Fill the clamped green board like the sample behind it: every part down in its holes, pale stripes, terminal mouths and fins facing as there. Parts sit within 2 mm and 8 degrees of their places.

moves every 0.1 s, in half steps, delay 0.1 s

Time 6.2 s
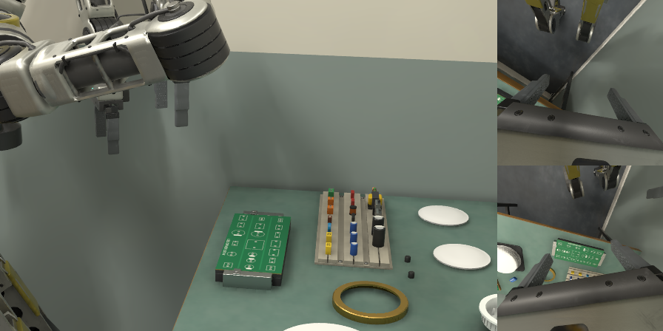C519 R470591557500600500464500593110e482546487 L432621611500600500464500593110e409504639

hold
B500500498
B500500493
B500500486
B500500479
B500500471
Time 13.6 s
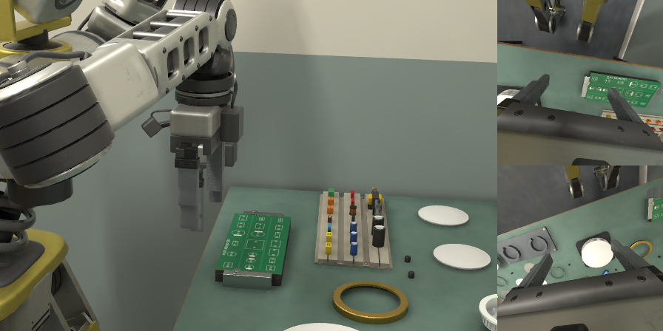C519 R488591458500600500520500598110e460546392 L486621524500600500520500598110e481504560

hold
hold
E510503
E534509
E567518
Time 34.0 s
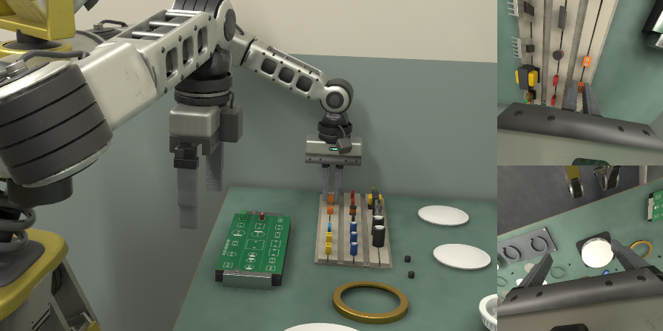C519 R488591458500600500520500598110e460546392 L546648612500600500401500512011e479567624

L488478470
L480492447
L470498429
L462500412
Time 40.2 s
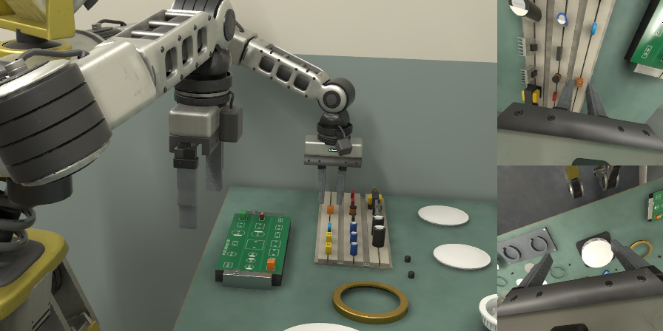C519 R488591458500600500520500598110e460546392 L544647601500600500401500513024e481566623

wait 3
L500504500
L501508499
L501516499
L500522500
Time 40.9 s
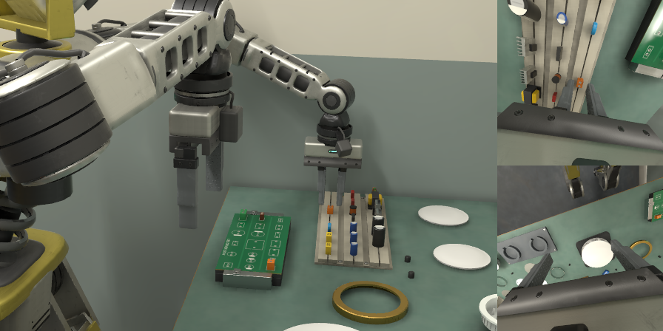C519 R488591458500600500520500598110e460546392 L545648601500600500401500513024e481566622

L499520501
L500512500
hold
hold
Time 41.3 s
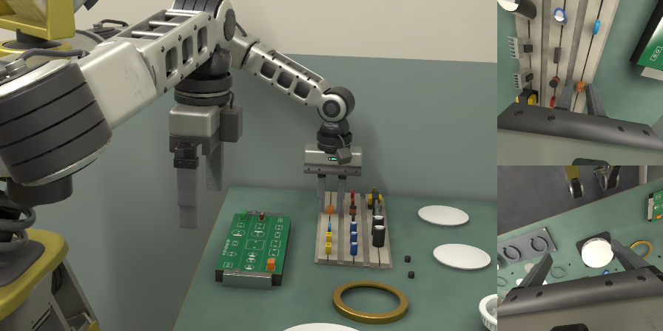C519 R488591458500600500520500598110e460546392 L545651601500600500401500512024e482567622

L500500500500500500476
hold
hold
hold
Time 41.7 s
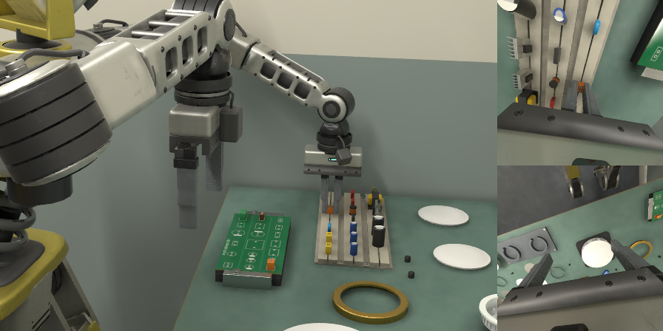C519 R488591458500600500520500598110e460546392 L545651601500600500401500512011e482567622

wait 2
L500488500
L497476497
L490468487
L481468474
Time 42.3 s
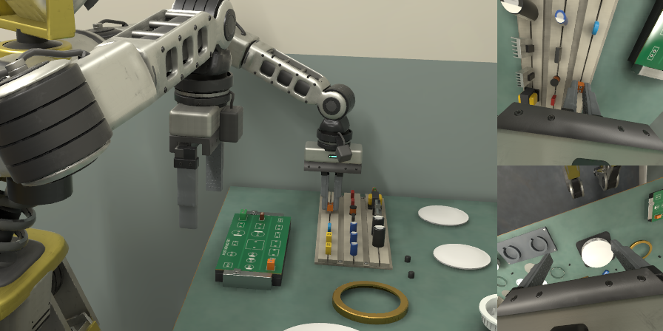C519 R488591458500600500520500598110e460546392 L544648601500600500401500513011e480566623

L464480451
L449494433
L441500421
L435500415
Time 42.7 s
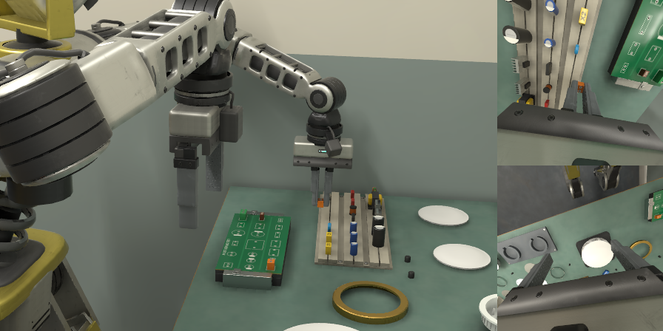C519 R488591458500600500520500598110e460546392 L536645589501600500401501513011e477566625

L434500414e504496496
L432500413e514494492
L434500411e524494485
L432502413e534496478
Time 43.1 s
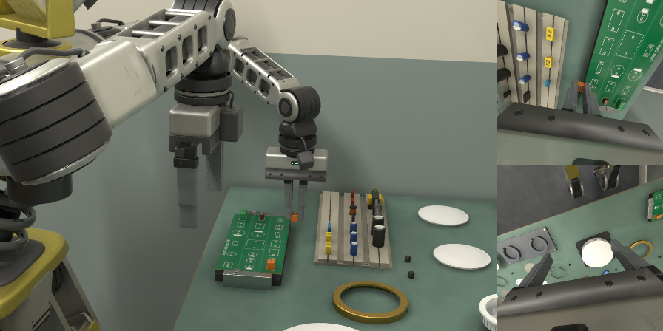C519 R488591458500600500520500598110e460546392 L521644570500600500401500513011e480565623

L434500414
L434500414
L436500417
L441500421e556516451
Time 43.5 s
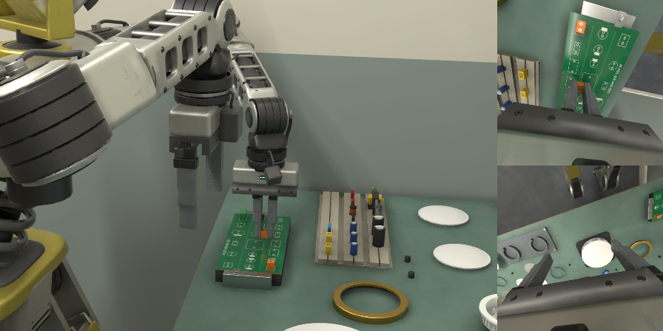C519 R488591458500600500520500598110e460546392 L507645552500600500401500513011e490565616

Re500500500 L454500438e533554468
L472502463e503588489
L483502480500500500500e486598497
L486502483e482594493
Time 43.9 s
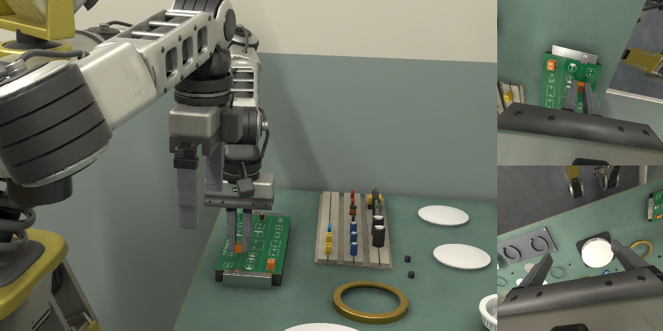C519 R488591458500600500520500598110e460545392 L498645540500600500401500513011e493580611

L486502480e483586486
L486504483e485572484
L489508486e489552486
L493510490e493532490
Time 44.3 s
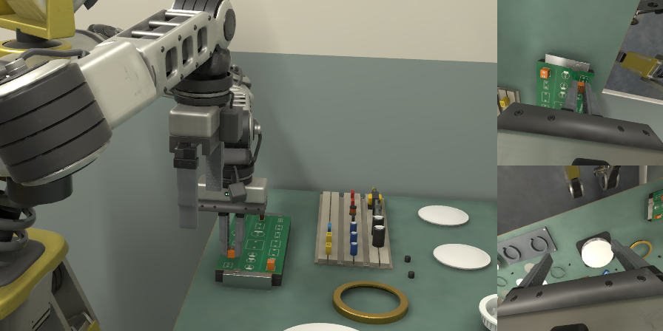C519 R488591458500600500520500598110e460546392 L495645537500600500401500513011e490596608

hold
hold
hold
hold
hold
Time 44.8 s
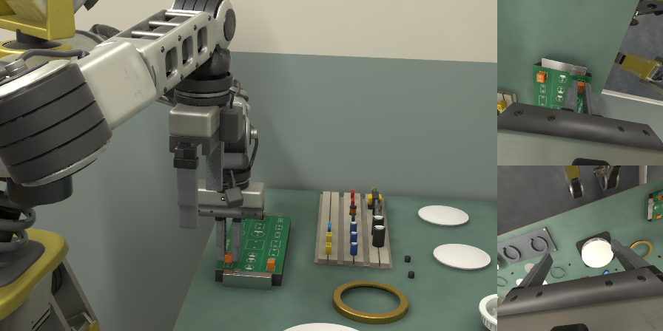C519 R488591458500600500520500598110e460546392 L495646536500600500401500513011e490597608

hold
L500502500
L499506501
L499510501
L500512500
L500510500
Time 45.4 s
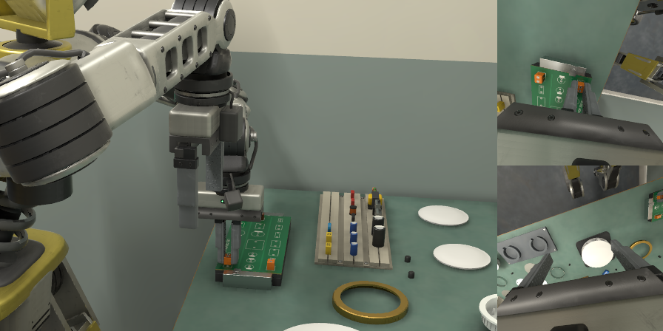C519 R488591458500600500520500598110e460546392 L495648536500600500401500513011e489598608

hold
hold
L500500500
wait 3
L500500500500500500510
L500500500500500500507
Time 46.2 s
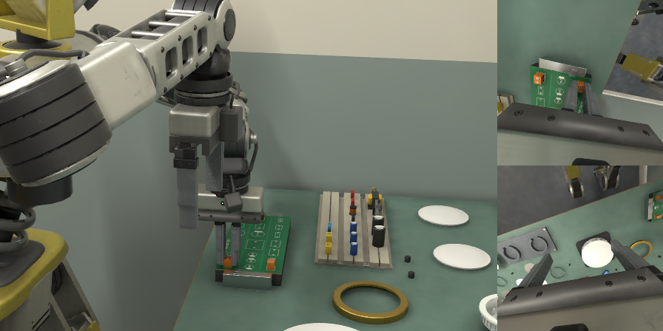C519 R488591458500600500520500598110e460546392 L495648536500600500401500513011e489598608

hold
hold
L500496500
L500486500
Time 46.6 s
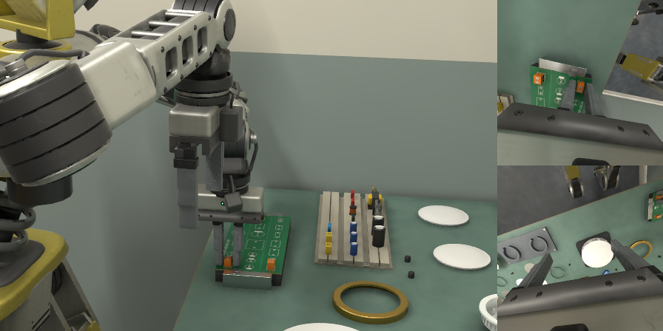C519 R488591458500600500520500598110e460546392 L495648536500600500401500513018e489598608

L501476501
L506472506
L512476516
L528488537
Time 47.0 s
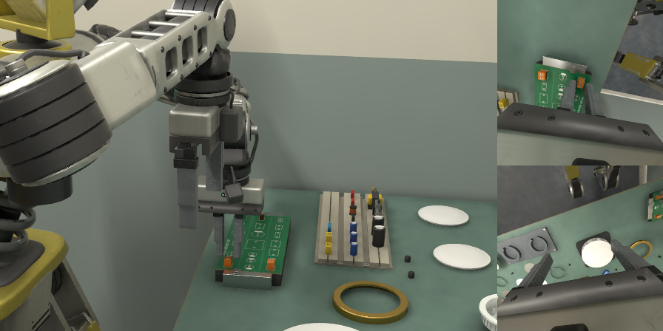C519 R488591458500600500520500598110e460546392 L495643537500600500401500513018e490595609

L544498560
L557500579
L565500587
L569500592
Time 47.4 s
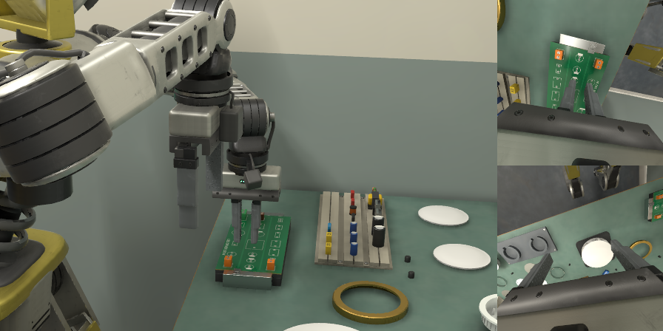C519 R488591458500600500520500598110e460546392 L506642551500600500401500513018e480586620

L569500595
L569500595500500500500
L568500593
L568500593
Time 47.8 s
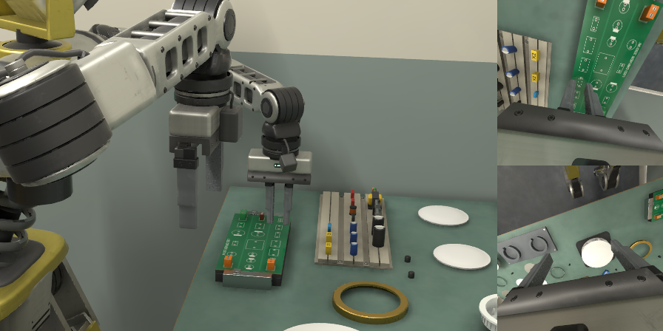C519 R488591458500600500520500598110e460546392 L521642571500600500401500513018e473579626

L569500592
L569500592
L569500592
L569500592
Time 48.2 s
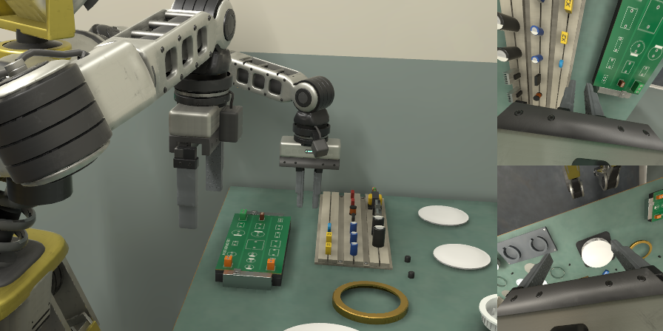C519 R488591458500600500520500598110e460546392 L535642591500600500401500513018e473579626

L569500592
L568500593
L566502589e546510472
L560510576
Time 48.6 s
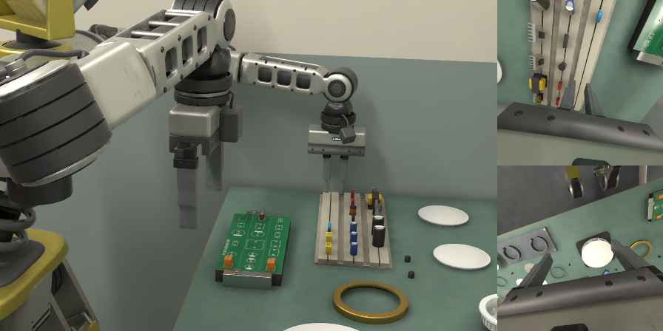C519 R488591458500600500520500598110e460546392 L550642611500600499401500512018e480581621

L547518560
L528522537
L514518517
hold
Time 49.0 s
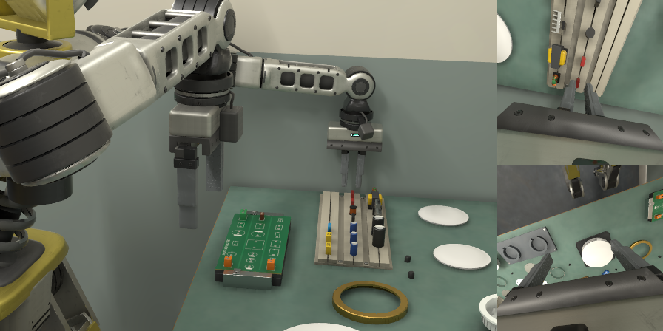C519 R488591458500600500520500598110e460546392 L558646622500600499401500513018e487584616

hold
hold
hold
hold
hold
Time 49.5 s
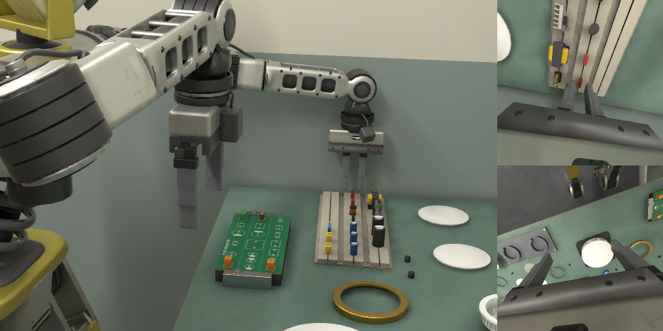C519 R488591458500600500520500598110e460546392 L559647622500600500401500513018e487584616

hold
L501504501
L501508501500498500500
L503516500
L501522499
L500518500
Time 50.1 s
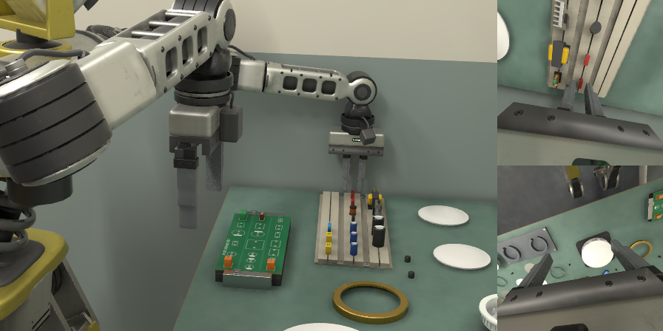C519 R488591458500600500520500598110e460546392 L559649623500600500401500512018e488585615

L500512500
hold
hold
L500500500500500500482
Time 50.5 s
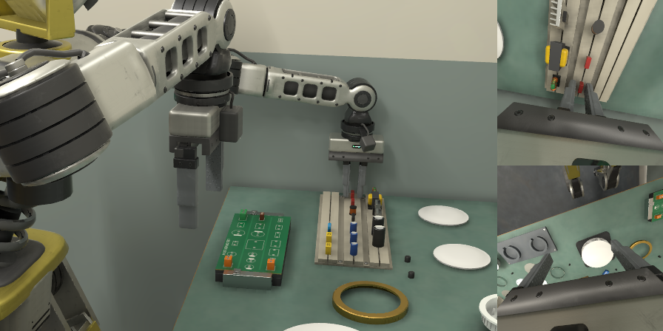C519 R488591458500600500520500598110e460546392 L559651623500600500401500512018e488586615

hold
hold
L500500500
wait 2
L500486500
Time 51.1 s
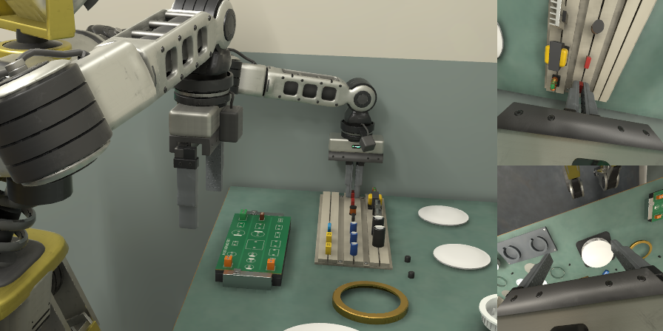C519 R488591458500600500520500598110e460546392 L559651623500600500401500512006e488586615

L497472497
L486462486
L474464470
L453476451
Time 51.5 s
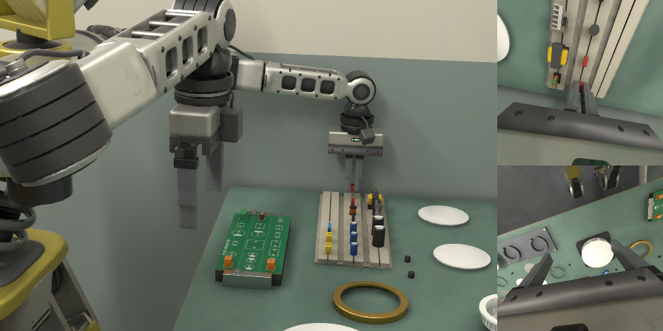C519 R488591458500600500520500598110e460546392 L557645620500600500401500512006e484583619

L435492432
L424500421
L421500415
L419500414
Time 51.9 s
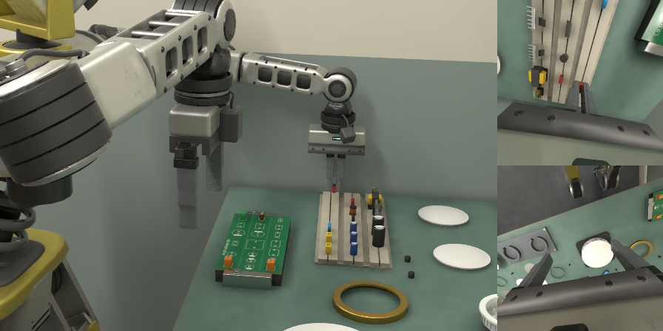C519 R488591458500600500520500598110e460546392 L543643606501600501401501512006e473578626

L418502412
L419502414
L419502414
L419502414
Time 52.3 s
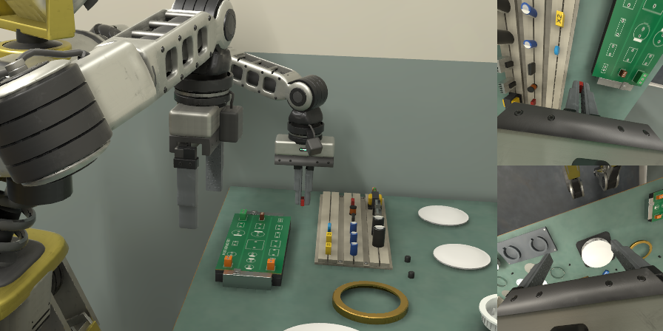C519 R488591458500600500520500598110e460546392 L526643587501600501401501512006e467575629

L419502414
L421500415
L422500419
L432504427e524522488
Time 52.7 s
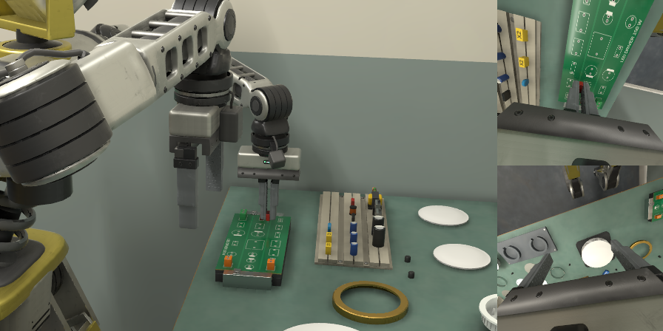C519 R488591458500600500520500598110e460546392 L508643569501600500401501512006e469578628

L444510440
L465512461
L481516480
L493510493499502501500
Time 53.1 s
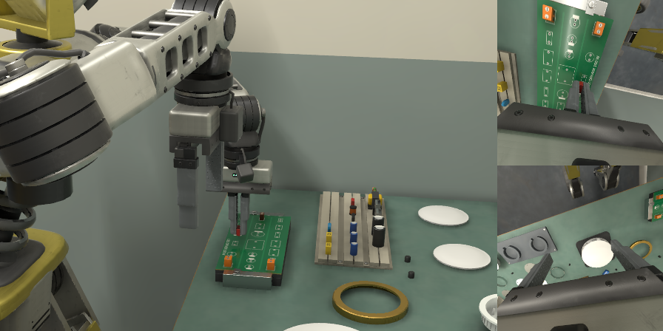C519 R488591458500600500520500598110e460546392 L498645558500600500401500512006e473582625

L499504499
L500500500500500500500
L500500500
hold
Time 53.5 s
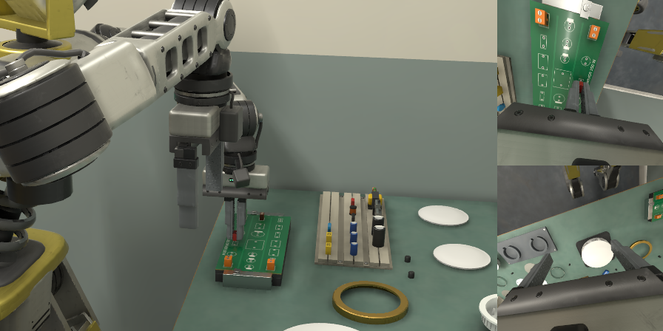C519 R488591458500600500520500598110e460546392 L497646558500600500401500512006e473583625

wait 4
L500502500
L500506500
L500510500
L500512500
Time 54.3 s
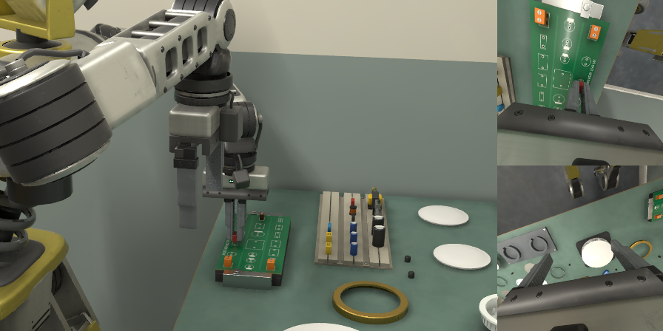C519 R488591458500600500520500598110e460546392 L497648558500600500401500512006e473583625

L500510500
hold
hold
L500500500
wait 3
L500500500500500500510
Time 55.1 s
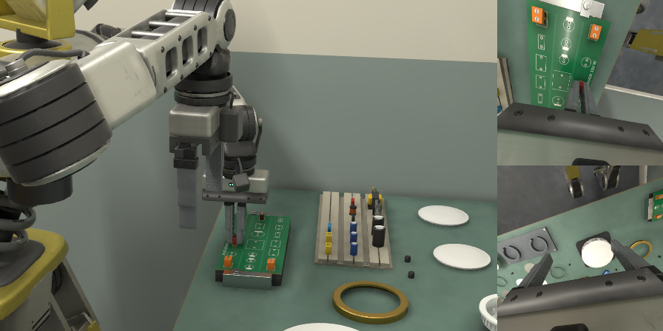C519 R488591458500600500520500598110e460546392 L497648557500600500401500513006e473583625

L500500500500500500507
hold
hold
L500496500
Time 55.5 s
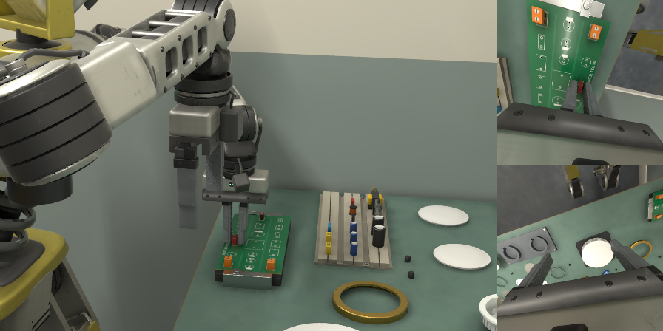C519 R488591458500600500520500598110e460546392 L497648557500600500401500513013e473583625

L501486501
L503476503
L506472506
L515476513
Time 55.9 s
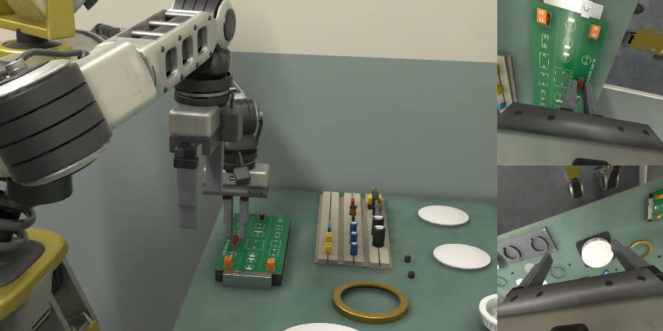C519 R488591458500600500520500598110e460546392 L498644558500600500401500512013e473581625

L535488530
L554496548
L571500562
L581500572500500500506
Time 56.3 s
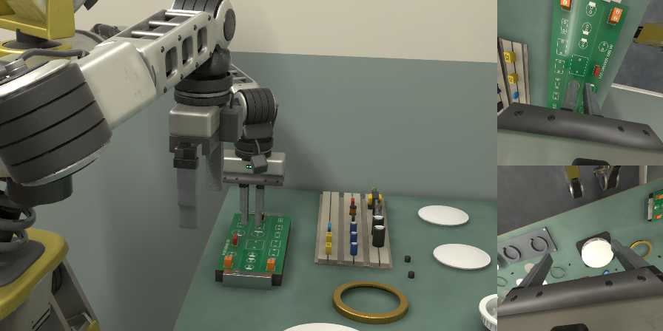C519 R488591458500600500520500598110e460546392 L509643567500600500401500512013e470577628

L585500576
L585500576
L585500576
L584500575
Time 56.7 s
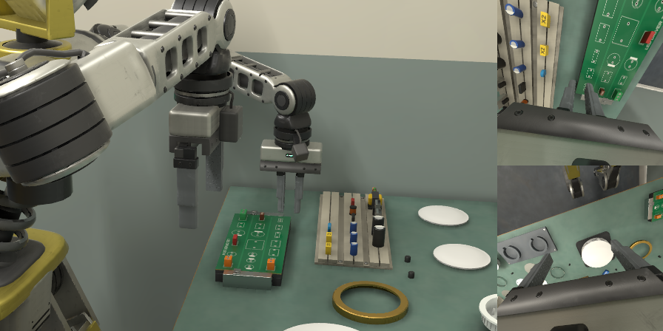C519 R488591458500600500520500598110e460546392 L527642584500600499401500512019e470577627

L585500576
L585500576
L584500575
L579504571
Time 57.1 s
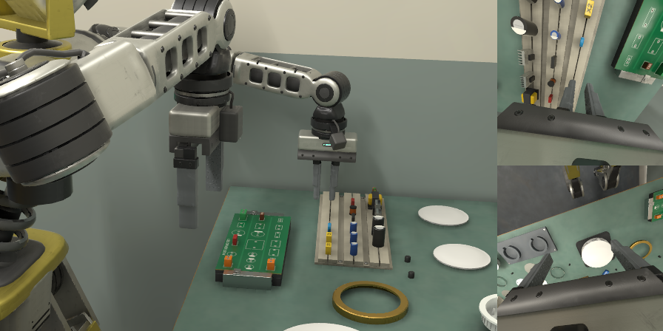C519 R488591458500600500520500598110e460546392 L545642600499600499401500512019e477581623

L570512561
L553520546
L532520527
L515516513e513500490
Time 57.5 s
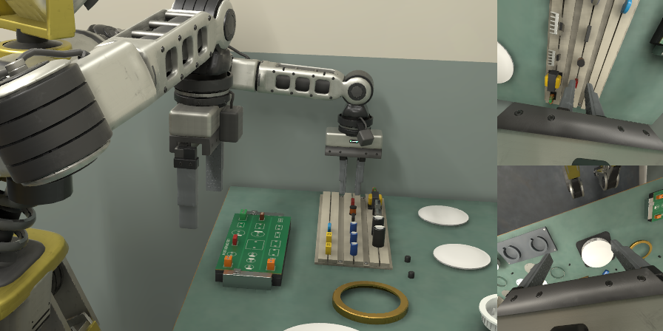C519 R488591458500600500520500598110e460546392 L556646611499600499401499512019e485585617

L507508504
hold
hold
hold
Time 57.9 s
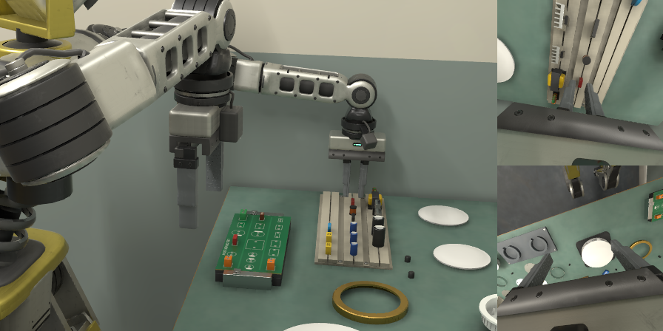C519 R488591458500600500520500598110e460546392 L557647611500600500401500513019e486584617

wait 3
L499504501
L499508501
L500516500
L500522497
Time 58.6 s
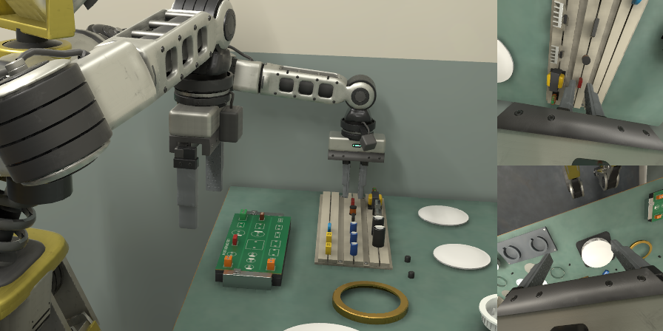C519 R488591458500600500520500598110e460546392 L557648611500600500401500512019e486585617

L499518499
L499512501
hold
hold
